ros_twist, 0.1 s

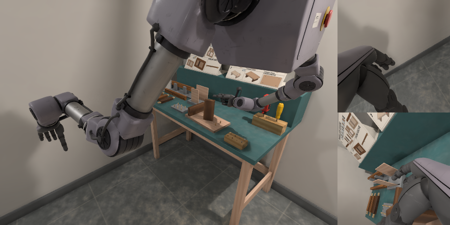R 394 -478 213, 98 18 -4, 16 -93 -34, 61, tips 15 -6 124, 25 98 125, 5 43 74, -11 40 66, -27 38 59. L 592 425 239, 0 0 -100, -100 0 0, 96, tips 15 12 123, 26 -105 124, 5 -106 125, -16 -106 122, -40 -102 103. Base. Camera -154 489 669, 65 -60 -47, -70 -72 -4

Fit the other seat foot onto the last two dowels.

right_twist: {linear: {x: -0.007, y: -0.002, z: -0.065}, angular: {x: -0.57, y: 0.34, z: 0.32}}
right_gripper: {position: 0.062}
right_thumb: {thumb_x: 0.000, thumb_y: 0.000, thumb_z: 0.000}
right_index: {index_x: 0.000, index_y: 0.000, index_z: 0.000}
right_middle: {middle_x: 0.000, middle_y: 0.000, middle_z: 0.000}
right_ring: {ring_x: 0.000, ring_y: 0.000, ring_z: 0.000}
right_little: {little_x: 0.000, little_y: 0.000, little_z: 0.000}
left_twist: {linear: {x: 0.000, y: 0.000, z: 0.000}, angular: {x: 0.00, y: 0.00, z: 0.00}}
left_gripper: {position: 0.096}
left_thumb: {thumb_x: 0.000, thumb_y: 0.000, thumb_z: 0.000}
left_index: {index_x: 0.000, index_y: 0.000, index_z: 0.000}
left_middle: {middle_x: 0.000, middle_y: 0.000, middle_z: 0.000}
left_ring: {ring_x: 0.000, ring_y: 0.000, ring_z: 0.000}
left_little: {little_x: 0.000, little_y: 0.000, little_z: 0.000}
cmd_vel: {linear: {x: 0.000, y: 0.000}, angular: {z: 0.00}}
